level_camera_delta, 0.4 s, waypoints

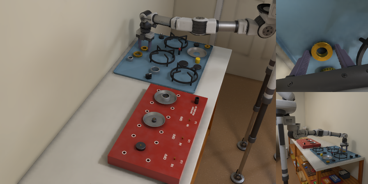R 83 1142 1912, 0 100 0, 85 0 -52, 61. Base. Camera 1164, 2 62 78, 100 -4 0

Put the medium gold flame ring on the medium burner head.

R500500500500500500483 B500500500
